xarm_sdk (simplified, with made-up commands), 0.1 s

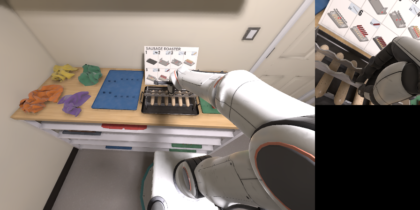R 536 93 975, 3 2 -100, 100 -7 2, 0, tips 22 56 177, 34 75 178, 9 77 177, -15 61 79, -31 60 72. Base. Head 3 53. Camera 15 161 1535, 60 3 -80, 5 -100 0
arm.set_servo_cartesian([535.5, 93.4, 974.6, 178.6, -1.5, 85.9])
arm.set_gripper_position(0)
arm.move_thumb(21.6, 55.8, 176.6)
arm.move_index(34.4, 74.8, 178.4)
arm.move_middle(8.7, 77.1, 177.3)
arm.move_ring(-14.7, 61.0, 79.5)
arm.move_little(-31.3, 59.5, 72.2)
base.move(0.0, 0.0, 0.0)
head.move(3.0, 53.1)

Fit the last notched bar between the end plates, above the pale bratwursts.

arm.set_servo_cartesian([535.5, 93.7, 961.9, 178.5, -1.6, 85.9])
arm.move_thumb(24.3, 71.6, 171.5)
arm.move_index(31.4, 66.4, 175.7)
arm.move_middle(8.2, 70.1, 173.7)
arm.move_ring(-15.1, 61.5, 79.1)
arm.move_little(-30.6, 59.4, 72.2)
base.move(0.0, 0.1, 0.0)
